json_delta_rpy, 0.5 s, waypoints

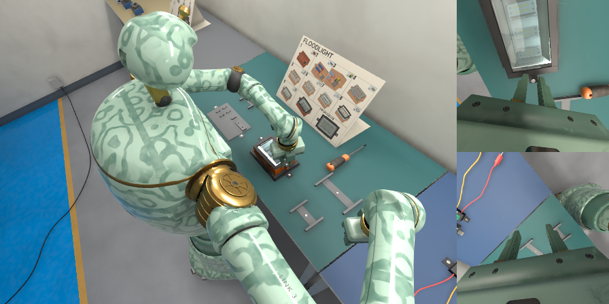R 308 -427 189, 0 0 -100, -85 53 0, 51. L 360 -78 71, 0 -1 -100, 93 -38 0, 20. Base. Camera 36 -443 855, 17 57 -81, 84 -51 -18

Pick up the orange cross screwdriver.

{"right": {"position": {"x": 67.9, "y": 68.3, "z": -27.5}, "rotation": {"roll": -0.1, "pitch": -0.1, "yaw": 31.5}, "grip": 0.44}, "left": {"position": {"x": -5.5, "y": 72.7, "z": 39.6}, "rotation": {"roll": 0.1, "pitch": -0.2, "yaw": 33.9}}, "base": {"forward": 0.1, "left": -0.5, "turn_left": 0.1}}
